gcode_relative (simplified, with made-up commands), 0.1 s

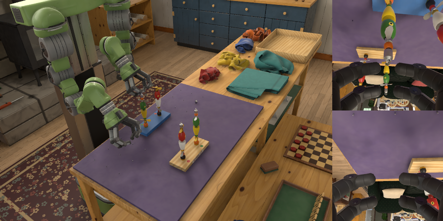R 532 -271 955, 63 0 -78, 0 100 0, 30, tips 18 -23 131, 18 23 131, -18 23 131, -18 -23 131. L 424 -46 1035, 63 4 -78, -7 100 0, 18, tips 18 17 131, 18 -17 131, -18 -17 130, -18 16 131. Base. Camera 1180 -847 1679, -52 64 -57, 81 59 -7

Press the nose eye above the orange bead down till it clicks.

T1 G91 G1 X0.0 Y0.0 Z0.0 A0.0 B0.0 C0.0 S30.4
T2 G91 G1 X-0.2 Y0.0 Z0.8 A0.0 B0.0 C0.0 S17.9
